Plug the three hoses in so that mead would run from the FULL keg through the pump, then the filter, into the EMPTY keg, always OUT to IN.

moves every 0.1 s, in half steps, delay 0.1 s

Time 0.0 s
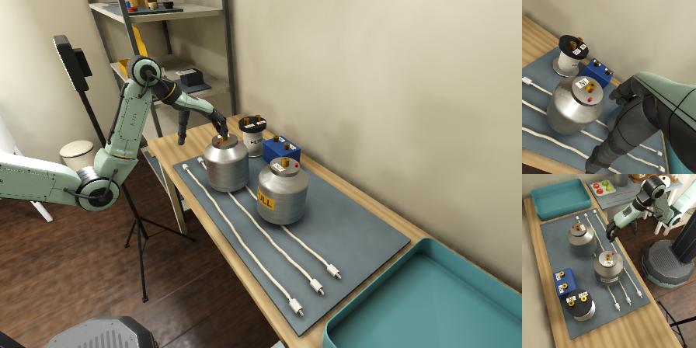C538 R449605439500600500586500550115t519487648i527625649m505626650r484626645e385614382

hold
R500494500502502500500
R500486498506506501500
R501482496510512502500
R501486496514518503500
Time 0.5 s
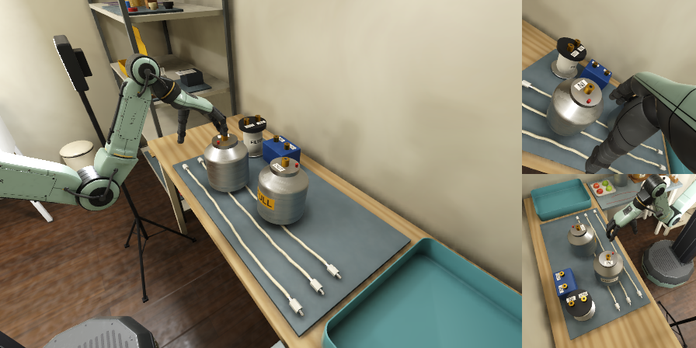C538 R449602439499600504589499546115t519487648i527625649m505626650r484626645e386613382

R501492496518520502500
R499492496520522502500
R498486498516518503500
R500478500510512502500
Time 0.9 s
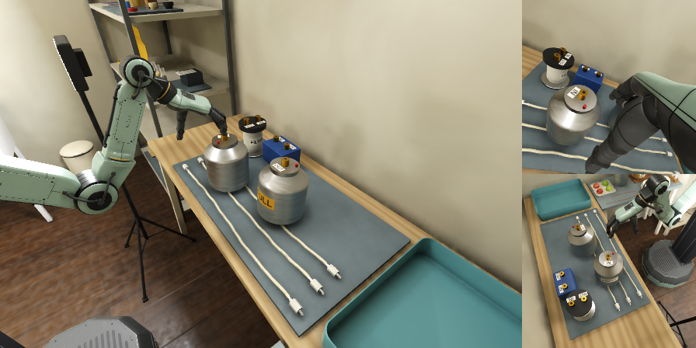C538 R449600439499598518595495532115t519487648i527625649m505626650r484626645e385615381

R500480500506508501500
hold
hold
Rt504500500i500499500m500499500r500499500
Rt521509501i501501500m500483501r500488502
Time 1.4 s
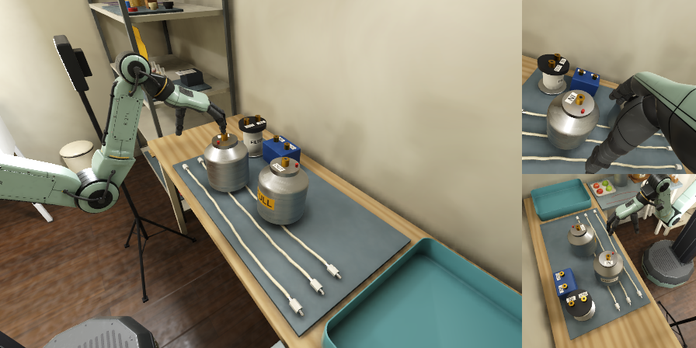C538 R449597439500598520596495528115t519487648i527625649m505626650r484626645e386614381

Rt521521502i501496501m500482501r500482503
Rt517539503i500493502m498486502r500482502
Rt511541499m498486501r500488500
Rt507544493i500495501m499487501r500492499
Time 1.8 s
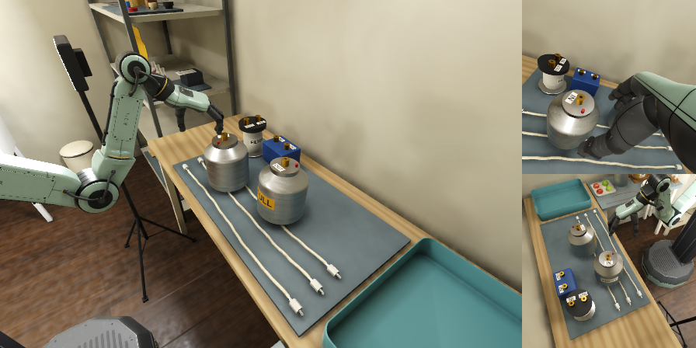C538 R449597439500598520596495528080t541515651i528620651m504608652r484607648e386614381

Rt506543487i500497500m500486500r500494498
Rt504540482i500498500m501487500r500494498
Rt501536477i500496500m501487499
Rt498533473i500495500m501487498
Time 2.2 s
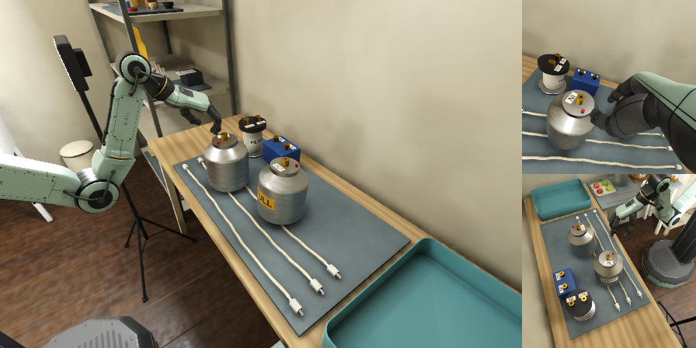C538 R449597439500598520596495528016t549568636i528615651m504590652r484599646e386614381

Rt496525474i500495500m501487498
Rt496515481i500495500m500487498
Ri500494500m500488498
R502504498t502502495i500494500m501488497
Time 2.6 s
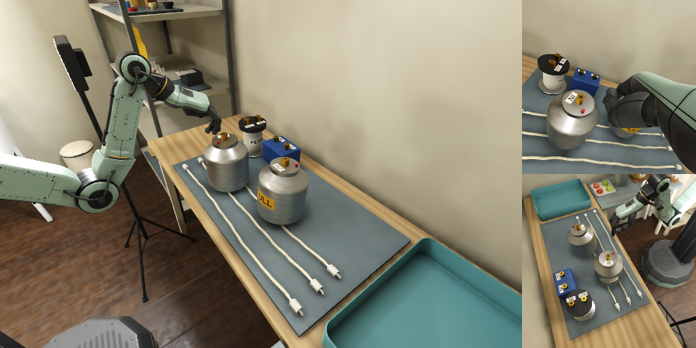C538 R449597439500598520596495528000t546598606i528609651m505574650r484598645e386614381

R517528495504508501500t511502493i500495499m501489496
R532558492507518504500t512503492i500496499
R543578490511526506500t511503492i500497499m500496499
R547586491513530505500t509504490
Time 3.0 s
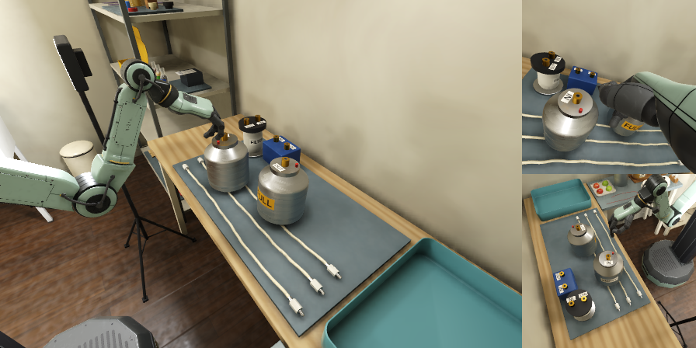C538 R454606438499597524598496519000t557601599i528602650m506562646r484598645e383619377

R547588491516532503500t507504490
R545588491518534502500t505504490
R545592491520532500500t503503492
R544596492522530500500t501502494
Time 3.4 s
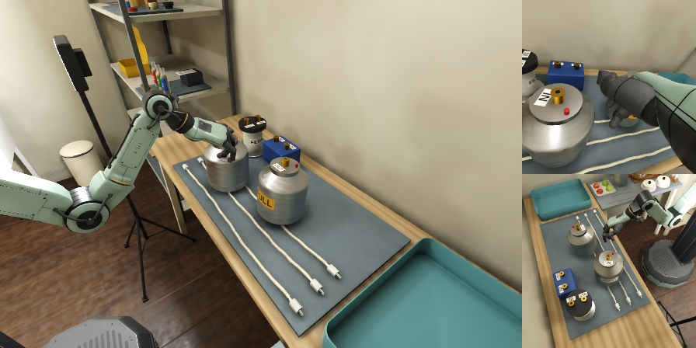C538 R464625437503594535600498495000t565605586i528600650m506561646r484598645e378626369

R544598496525526499500t500501496
R542600504527522495500t499500497
R536598515525516495500t500500498
R528594524524512494500t503501500
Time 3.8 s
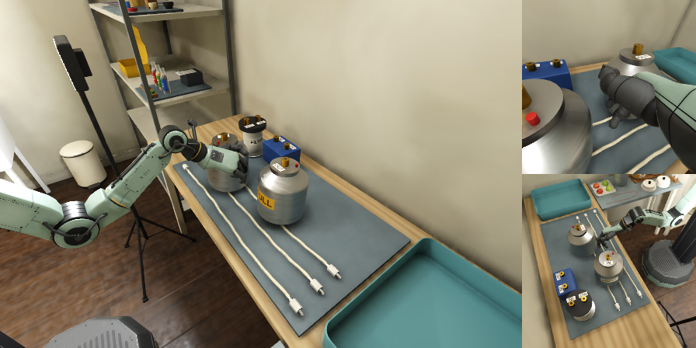C538 R474646438511586551597501478000t565607581i528600650m506561646r484598645e373631363

R519582518519508496500
R513562507511506496500
R508534502
R502510500502502498500
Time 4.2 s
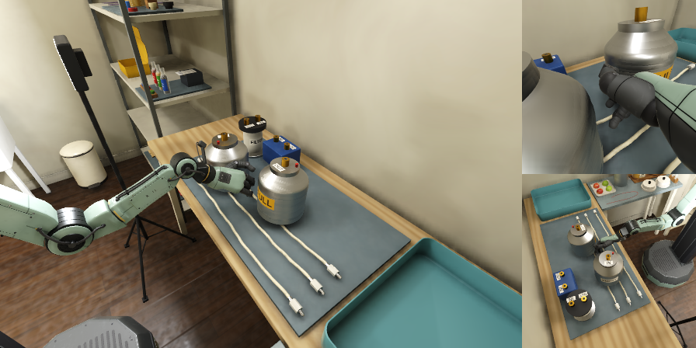C538 R478662441516579559596501473000t568608581i528600650m506561646r484598645e371632361

R500500500
hold
R502500500
R513500496
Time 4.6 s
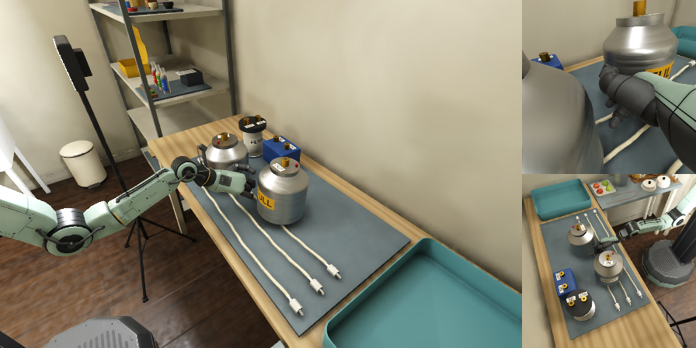C538 R479662441516579559596501472000t568608581i528600650m506561646r484598645e371633361

R526500493
R537500489
R543500488
R549500487500498500500r500506500
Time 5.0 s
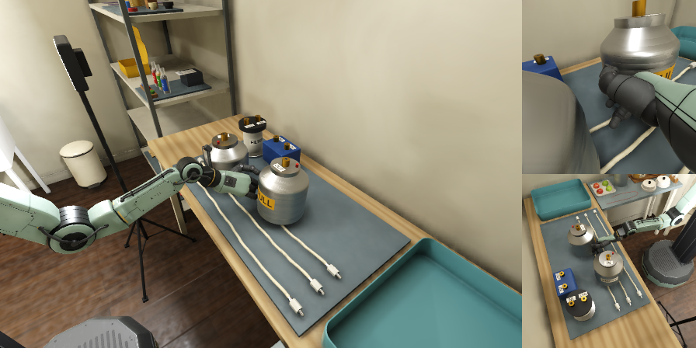C538 R484662440517579559596501471000t568608581i528600650m506561646r484589646e375630362

R562502488r500513499
R573502484r501513500
R573502482i499505500r502512499
R567498483i499507499r503512499
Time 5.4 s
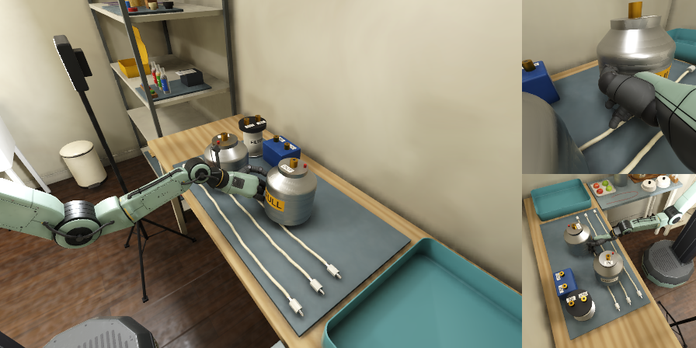C538 R494663437519579559595500469000t568608581i528598650m506561646r483592646e381627363

R560498483i499509499r504512498
R562494486i499510498r504512498
R566490485i500511498r503512499
R567490483i501511498r501513499
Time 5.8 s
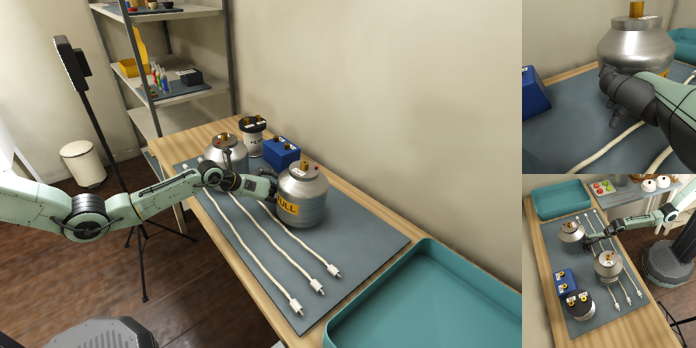C538 R503663435518579559595501470000t568608581i526598650m506561646r485597645e388622364

R569490481i502512499r500514499
R569490479i503513499r498513499
R569490479i504514499r496510499
R569490481r495507499
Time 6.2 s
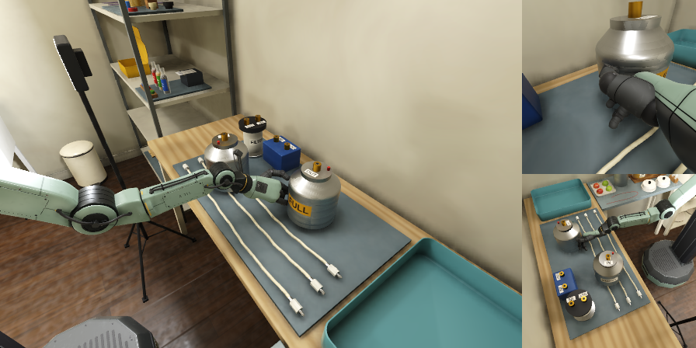C538 R512663433518579559595500470000t568608581i527601650m506561646r484601645e396615365

R569490481i504511499r496503499
R561490480i502509499r499500500
R555490480i500507498r502498500
R542490482i497508497r505497500
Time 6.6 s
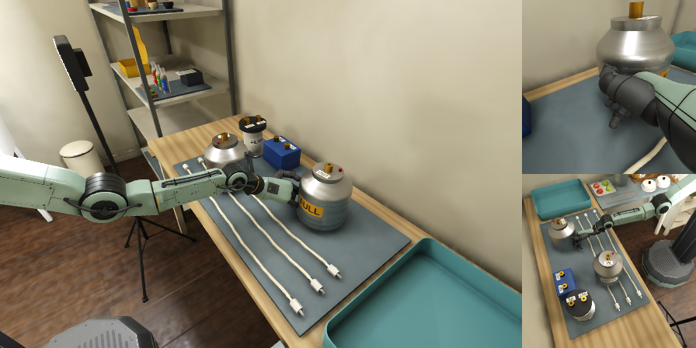C538 R520664431518579559596500471000t568608581i530600651m506561646r481599645e403608366

Ri494508497r507497500
Ri493509498
Ri493512498r506502500
R521492486i494515499r504508500
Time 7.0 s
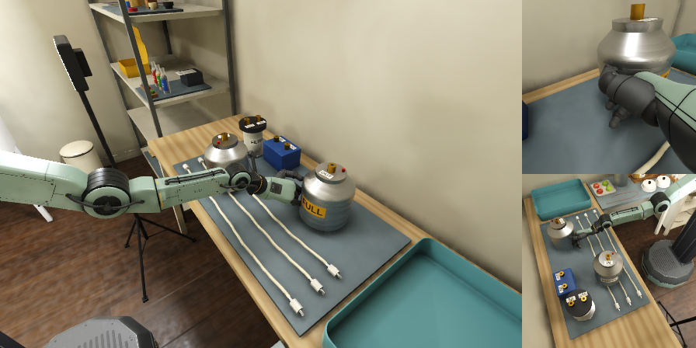C538 R522663431518579558596499471000t568608581i525594649m506561646r486592646e406604367

R511490488i496518500r501513499
R498488491i500518500r497512499
R489488494i505516499r493511498
R484490499i508508499r492508498
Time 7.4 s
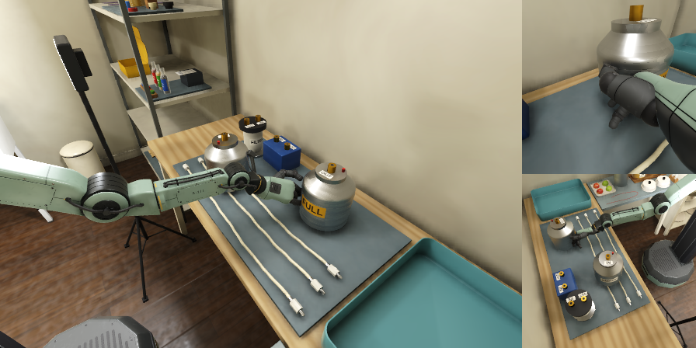C538 R520662430518579559596500471000t568608581i525609650m506561646r484603645e403608365

R485492503i508501499r494500500
Ri505498499r501494501
R497502504r504492501
R500502502
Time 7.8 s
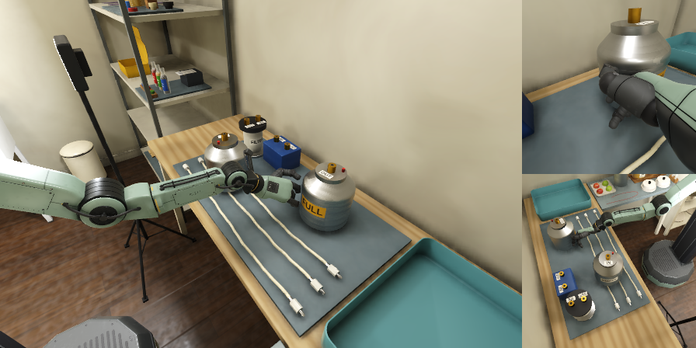C538 R518661431516579559596501472000t568608581i532610649m506561646r482601645e401610365

R498496502
R487482504
R475464505
R477436504501500494500
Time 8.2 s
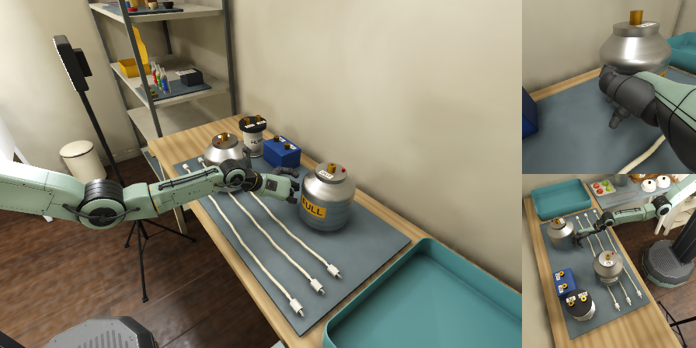C538 R515657432516579560596501472000t568608581i532611649m506561646r483598645e399613365

R488412500502500490500
R496398499503500486500
R498394502503500484500
R498394502505500485500
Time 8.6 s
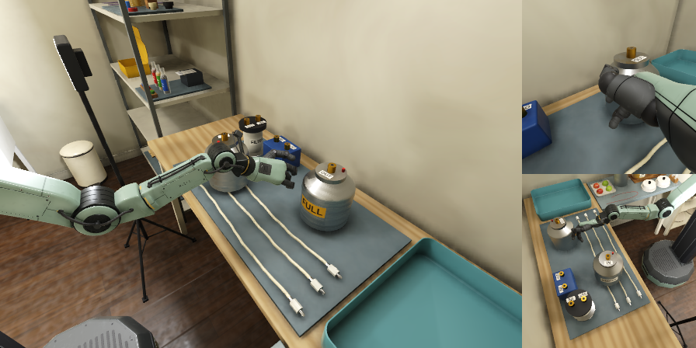C538 R514636432524576561596492472000t568608581i532611649m506561646r483598645e395616364

R498392502505500483500
R496392501504500482500
R491394504504500482500
R477398514501500484500
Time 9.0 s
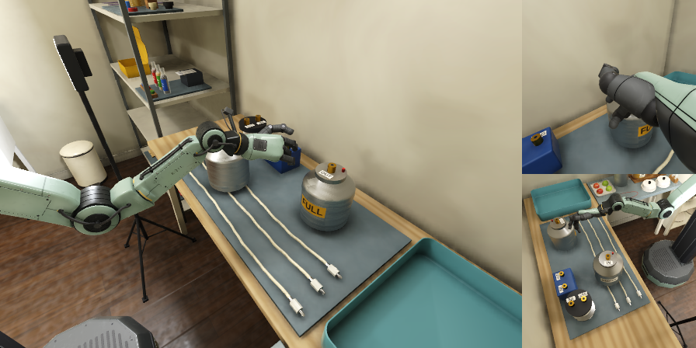C538 R513612432534570563594480471000t568608581i532611649m506561646r483598645e395616365

R460408525501500484500
R440426537501502484500
R422448546501502486500
R410470552501502486500
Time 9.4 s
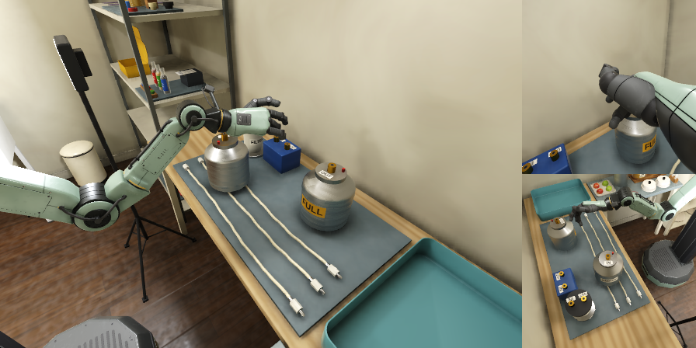C538 R501595439543565562590469470000t568608581i532611649m506561646r484598645e389618370

R406486555500502488500
R405498557498502491500
R405502557495502493500
R405502557495502495500
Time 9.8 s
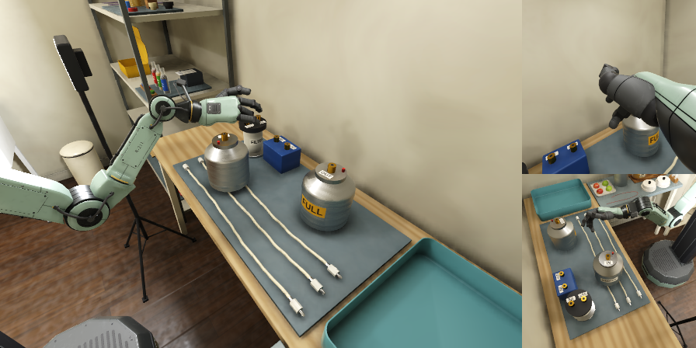C538 R481593451550562561587462468000t568608581i532611649m506561646r484598645e376624375

R403502556495502497500
R405502557494502499500
R405502557493502503500
R405502559493502507500
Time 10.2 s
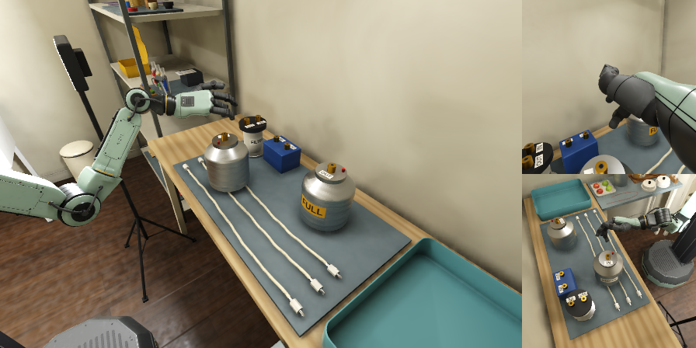C538 R460593463552564557586459468000t568608581i532611649m506561646r484598645e366625381

R405502559490502508500
R407504557490502510500
R407510557489502512500
R412528554489502514500
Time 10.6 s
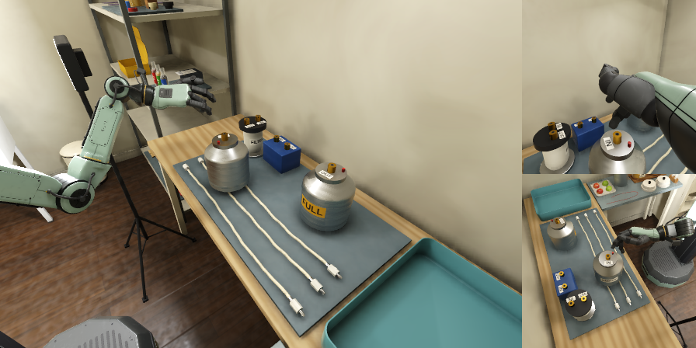C538 R439594475548571551588463468000t568608581i532611649m506561646r484598645e358622391

R423546548489502516500
R440570537490500518500
R458586526490500520500
R478598516490502520500
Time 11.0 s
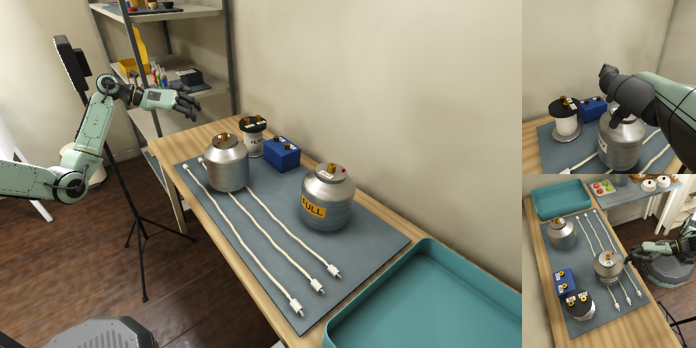C538 R425609484539580545591473470000t568608581i532611649m506561646r484598645e352621395

R492602509492502521500
R500606502491500523500
R504606501491500523500
R504606501492500521500
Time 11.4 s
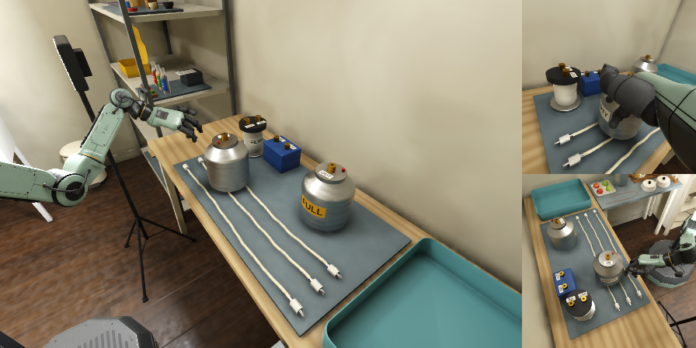C538 R424630485528588540594484470000t568608581i532611649m506561646r484598645e352622393

R504606501492500521500
R504604499492500519500
R507598497495500517500
R511580496497500514500
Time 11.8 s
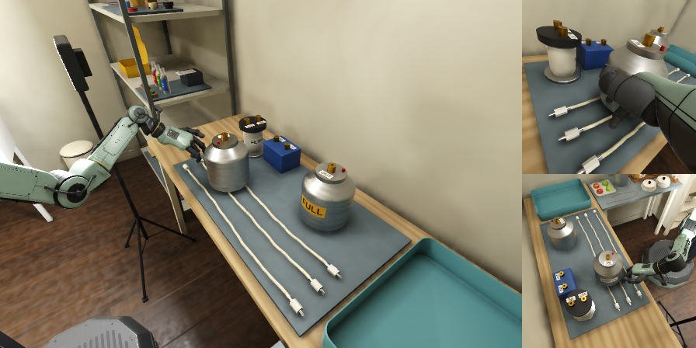C538 R424656485512593534595498470000t568608581i532611649m506561646r484598645e356622392

R513560496498500508500
R507532497
hold
R500500500500500500500
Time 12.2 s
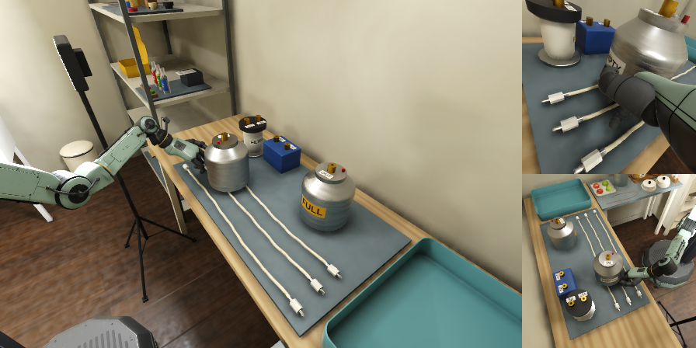C538 R426665484509594533595501470000t568608581i532611649m506561646r484598645e357622391

hold
hold
R515498497
R528498493500502500500
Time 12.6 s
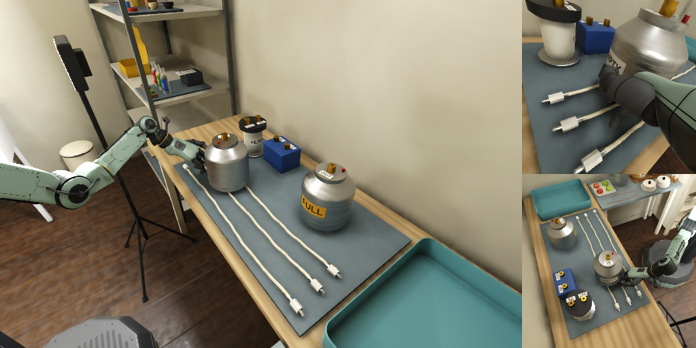C538 R427665484509594533595501470000t568608581i532611649m506561646r484598645e358622392

R539500489
R541500488
R547500487i501500500r501502501
R552500486i503501499r501504501
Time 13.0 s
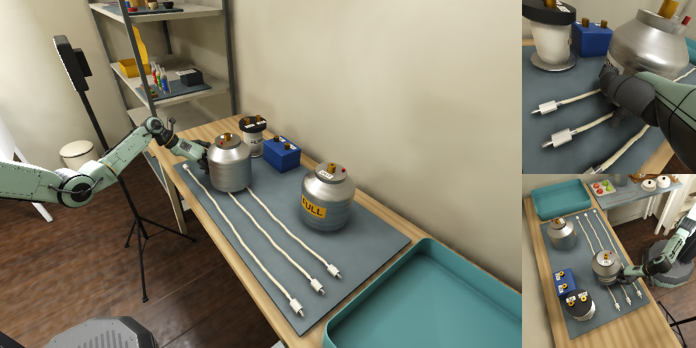C538 R434665482510594533595501469000t568608581i533610649m506561646r484596645e361620392

R552500484i504501499r501506501
R553500482i505502499r500507500
R550500483i504502499r500506499
R550500483i504502499r499503498
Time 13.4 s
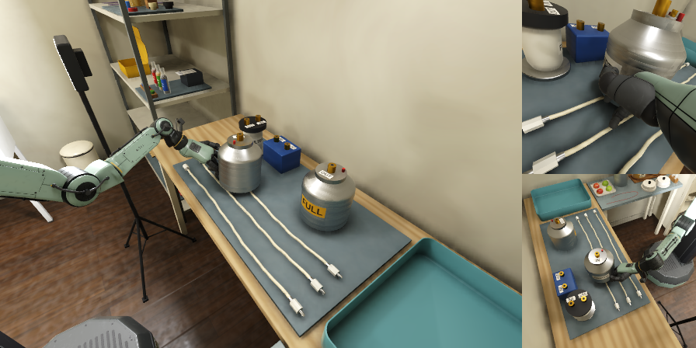C538 R443664479510594533595501469000t568608581i538609648m506561646r484600646e365619391

R550500485i504501499r499499497
R552498486i504502498r499497498
R550498485i504502498r499495499
R550498483i504503498r500495501
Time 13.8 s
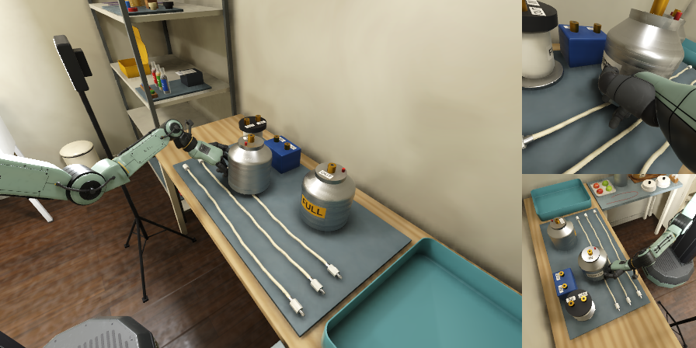C538 R454665476509594533595501469000t568608581i542605647m506561646r483598644e371616391

R550496483r501497502
R550496483i501504499r501501502
R544498484
R540498483r500503500
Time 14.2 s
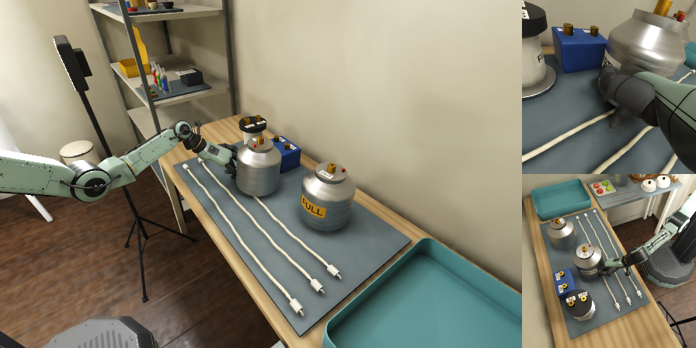C538 R463665474510594532595501470000t568608581i545604647m506561646r484595646e376613391

R529498487r500505499
Rr500508499
Rr501509499
Ri501503499r501509499
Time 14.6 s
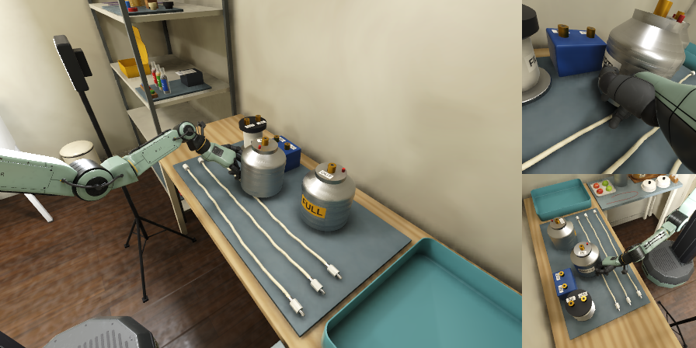C538 R465665473510594533595501469000t568608581i545606646m506561646r483599645e377613391

Ri503502499r501506500
Ri504501499r501503501
R513496496i504501498r501500501
R524498493500500500500i504501498r500497501
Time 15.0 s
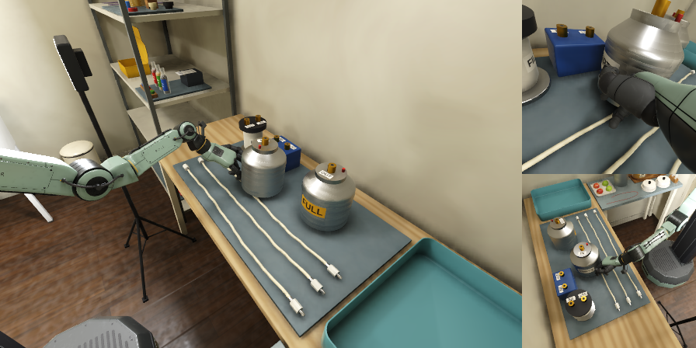C538 R466665472509594533595501469000t568608581i548605646m506561646r484601646e377613391

R535498491500502500500r500495501
R541498488500504502500r499495500
R544496486502504502500r499497500
R542496484502506500500i501504499r499501499
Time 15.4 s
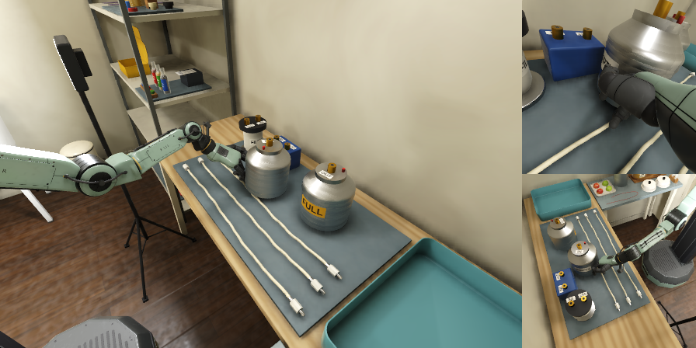C538 R472665471510594532595501468000t568608581i551603644m506561646r484595646e382608392

R540496483r500503499
R542496484502506502500r500505499
R542496484502506502500r501507499
R540496483502506500500r501508499
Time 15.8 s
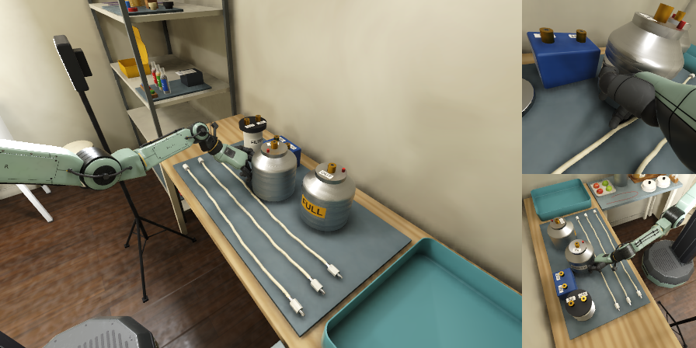C538 R480665469511594532594501465000t568608581i551602644m506561646r484599645e387603393

R531496488r502506500
Rr501504500
R511496494502502502500r501499501
Rr500495501
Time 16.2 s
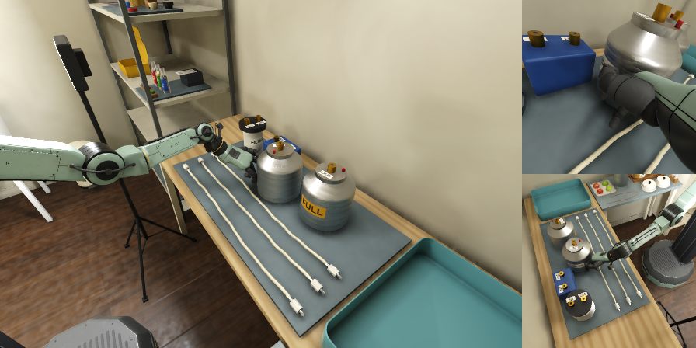C538 R483665468512594532593500463000t568608581i551603644m506561646r484602645e389601394

Rr500491500
R496492499r499495500
R476482509500498500500r499499500
R455478520496490499500i501502499r500503500
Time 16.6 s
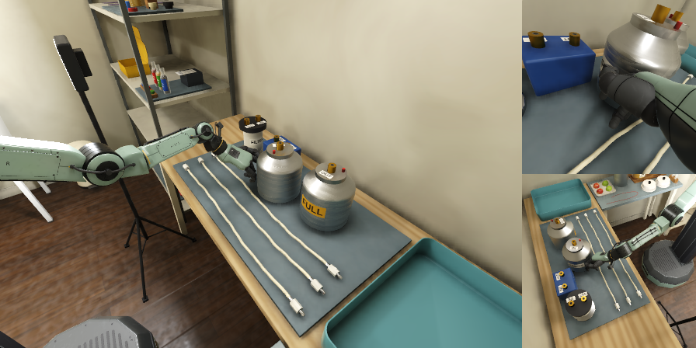C538 R481663468512594531593500464000t568608581i551606644m506561646r484595646e387603393

R448482524490478500500i502500499
R450484527488468500500
R450488527488466500500
R448488524490472500500
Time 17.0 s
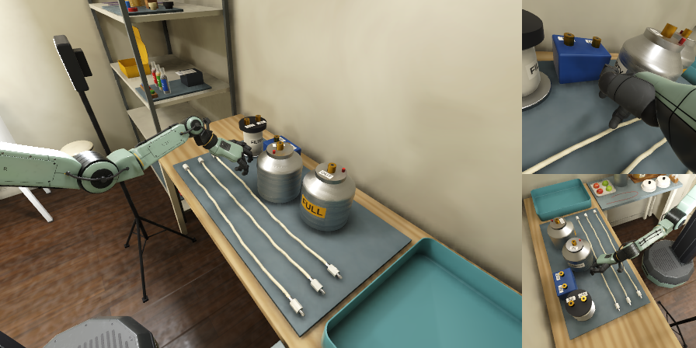C538 R469660474507597525599497484000t568608581i553606643m506561646r484598646e381609393

R442486525
R453488521500496500500
R476496509
hold
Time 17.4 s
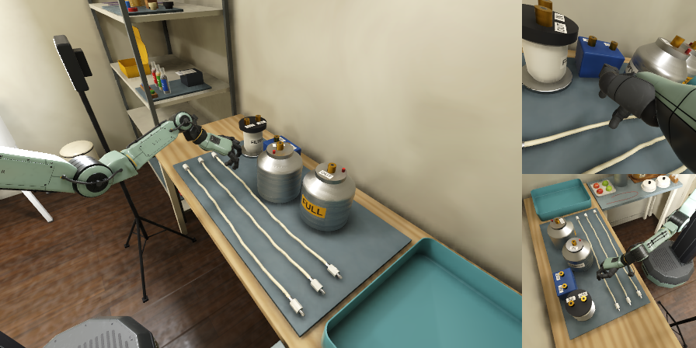C538 R460658478506597524600496491000t568608581i553606643m506561646r484598646e376612393

hold
hold
R500498500
hold
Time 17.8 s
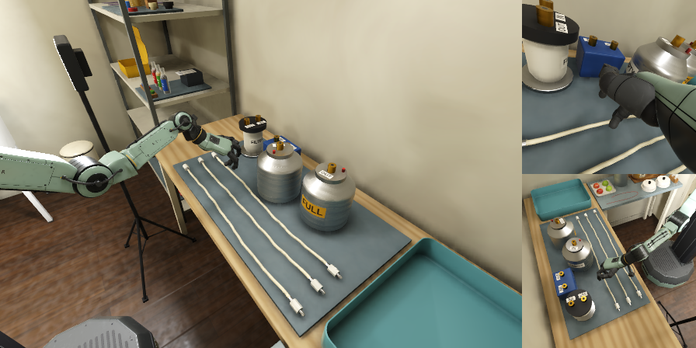C538 R460657478505597524600497491000t568608581i553606643m506561646r484598646e376612393

R500498500
hold
hold
Ri492498504m500509504r500508500
Ri491496504m500510501r500518499
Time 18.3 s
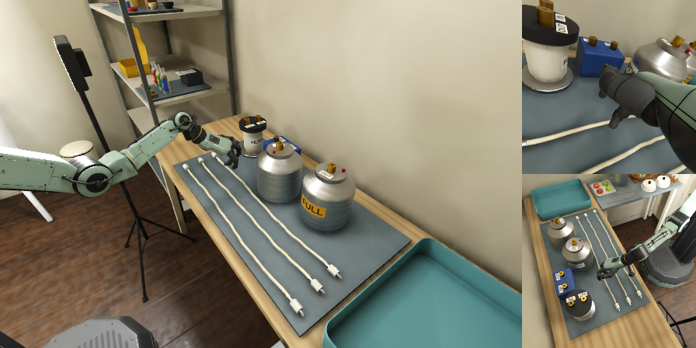C538 R460657478505597524600497491000t568608581i553606643m506561646r484598646e376612393

Ri496514500m500510501r499518499
Ri496519498m500515505r499518498
Ri496519498m500517506r498517496
Ri493511499m500517505r499517496
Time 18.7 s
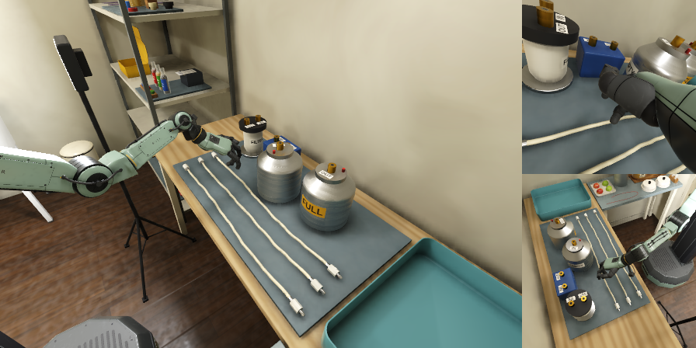C538 R460657478505597524600497491000t568608581i546616645m506574649r484618645e376611393

Ri492508499m500518503r499516495
Ri491507499m500518502r499511497
Rt499498503i491506499m500519501r499509497
Ri493505499m500519500r499506498
